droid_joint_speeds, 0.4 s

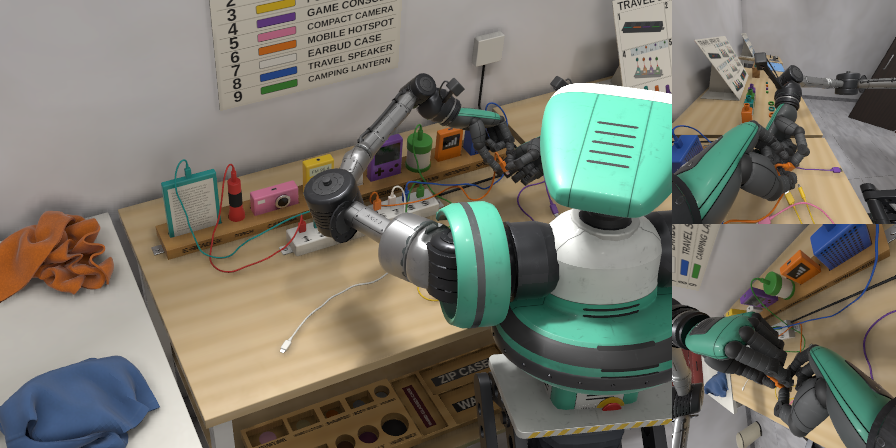R joints 68 41 -60 96 118 -64 69, 462 27 158, -60 80 -5, 55 37 -75, 0, tips 17 37 105, 18 59 107, 7 45 63, -10 43 56, -22 42 51. L joints 83 39 -68 83 128 -74 -10, 480 26 171, -62 -34 -70, -45 89 -3, 11, tips 15 -28 124, 15 -65 126, 6 -44 74, -10 -40 66, -21 -39 59. Torso joints 199. Base. Camera -926 533 1324, 73 -9 -67, -12 -99 1

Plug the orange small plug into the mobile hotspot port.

[0.00, 0.00, 0.00, 0.00, 0.00, 0.00, 0.00, 1.00, 0.000, 0.000, 0.000, 0.000, 0.000, 0.000, 0.000, 0.000, 0.000, 0.000, 0.000, 0.000, 0.000, 0.000, 0.000, -0.05, 0.13, 0.03, 0.20, -0.07, 0.19, 0.05, 1.00, 0.000, -0.015, 0.000, 0.003, 0.020, 0.000, 0.000, 0.000, 0.000, 0.000, 0.000, 0.000, 0.000, 0.000, 0.000, 0.000, 0.000, 0.000, 0.000]
